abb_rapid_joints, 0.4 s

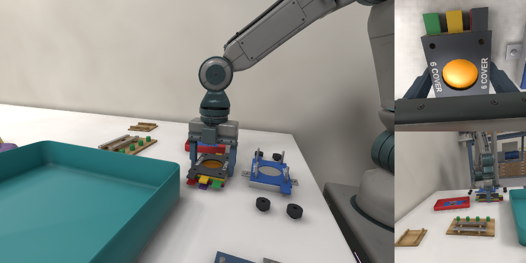R joints -19 18 -7 110 3 52 102, 502 100 14, 0 0 -100, -100 3 0, 84. Torso joints 374. Base. Camera 416 521 231, 28 -92 -28, -96 -29 2
MoveAbsJ [-18.8,18.3,-7.2,109.9,2.7,52.2,102.0], vmax, fine, tool0;
g_MoveTo 83.7;
Set_torso [374.4];
Set_base [0.0,0.0,0.0];

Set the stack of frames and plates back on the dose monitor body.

MoveAbsJ [-19.1,15.3,-7.4,107.3,2.1,57.8,102.5], vmax, fine, tool0;
g_MoveTo 70.3;
